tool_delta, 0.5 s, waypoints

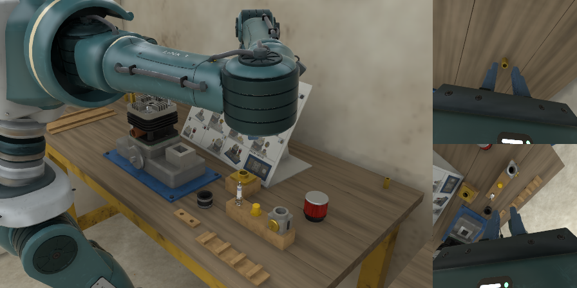R 72 356 740, 1 100 0, 11 0 -99, 22. L -250 563 1454, 1 100 1, 53 -1 85, 28. Base. Camera 619, 0 46 89, 100 0 0

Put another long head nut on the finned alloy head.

L501500526500500500500
